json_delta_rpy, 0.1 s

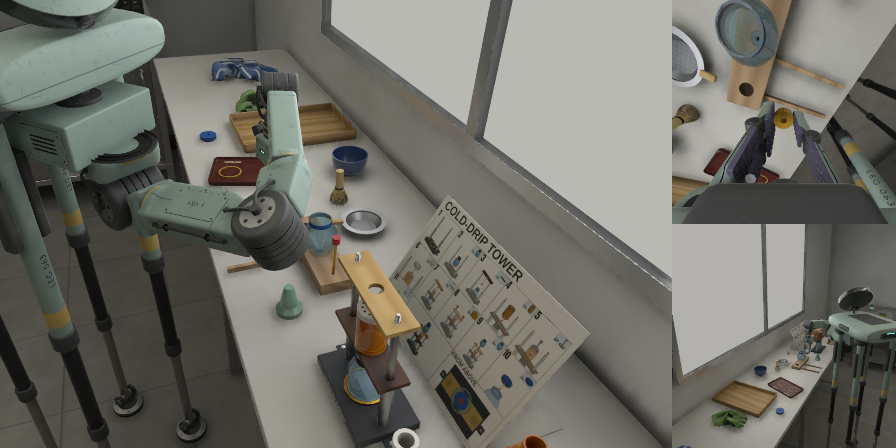R 401 254 161, -7 4 -100, -43 -90 0, 23. Base. Camera 903 -628 785, -31 76 -57, 92 40 4

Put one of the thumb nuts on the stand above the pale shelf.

{"arm": {"position": {"x": 17.3, "y": -12.3, "z": 10.1}, "rotation": {"roll": 0.0, "pitch": -0.2, "yaw": 2.1}, "grip": 0.15}}
